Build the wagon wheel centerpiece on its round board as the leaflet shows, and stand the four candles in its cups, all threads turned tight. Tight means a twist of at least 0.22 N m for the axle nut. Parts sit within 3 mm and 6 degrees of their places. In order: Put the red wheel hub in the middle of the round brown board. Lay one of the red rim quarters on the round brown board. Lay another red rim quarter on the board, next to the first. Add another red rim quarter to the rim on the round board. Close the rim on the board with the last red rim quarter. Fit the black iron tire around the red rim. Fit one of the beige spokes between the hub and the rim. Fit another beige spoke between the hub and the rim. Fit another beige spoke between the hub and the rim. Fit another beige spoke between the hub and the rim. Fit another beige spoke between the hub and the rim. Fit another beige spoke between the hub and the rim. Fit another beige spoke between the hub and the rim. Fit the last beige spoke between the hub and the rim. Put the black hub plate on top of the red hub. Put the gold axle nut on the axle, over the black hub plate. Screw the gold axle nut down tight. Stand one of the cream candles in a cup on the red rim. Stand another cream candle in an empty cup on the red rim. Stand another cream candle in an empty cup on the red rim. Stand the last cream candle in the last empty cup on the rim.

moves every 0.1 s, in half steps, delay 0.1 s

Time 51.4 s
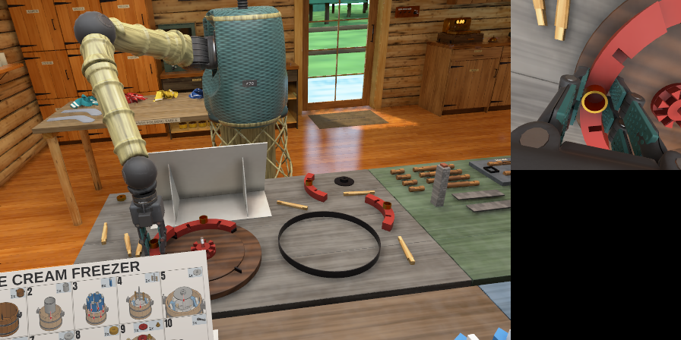C525 R421655455500600500599500511030e380517534

R500508500
R500510500
R500510500
R501510502
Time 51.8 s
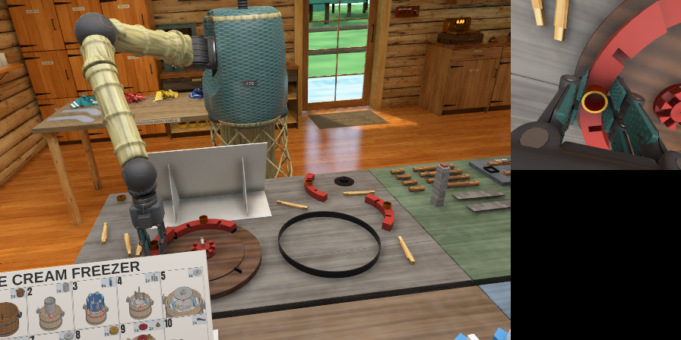C525 R420657454500600500599500510030e380518533

R501510502
R501510502
R501510502
R503512500
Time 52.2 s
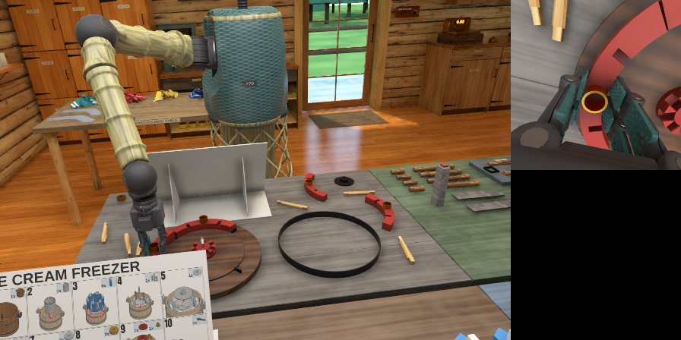C525 R420658454500600500599500510030e381519533

R504508499
R506506501
R506504501
R503504500
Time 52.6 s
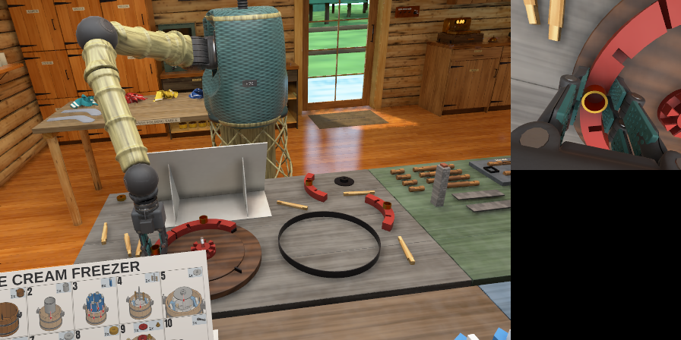C525 R421660454500600500599500510030e381520532

hold
hold
R503504500499500498514
R503502500
hold
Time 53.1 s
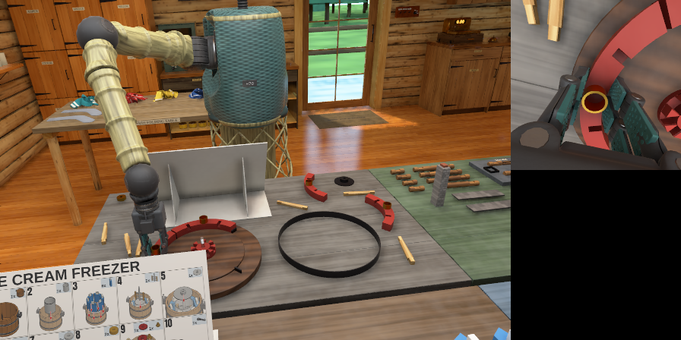C525 R421661455500600499599500510031e382520532

R500494500
R501474502
R505452504501500502500e492466513
R520430508e496450518
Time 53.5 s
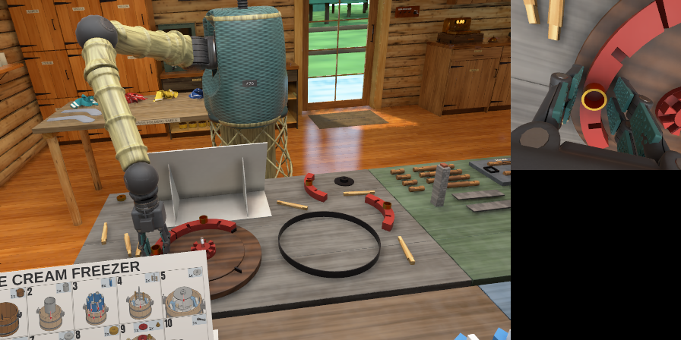C525 R421658454501600499599499510044e381519533

R538420512e506440518
R570432521e527440510
R598456530e546450499
R616480537e563462489
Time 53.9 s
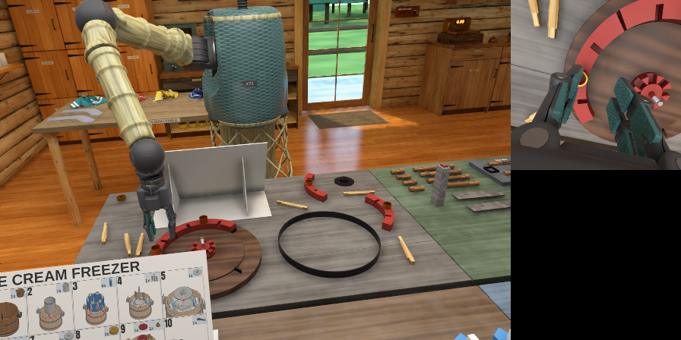C525 R427644456500600499599500510044e383507536

R621496538e573472485
R621502538500498500500e577480484
R621500538e581482486
R623500540e582484487
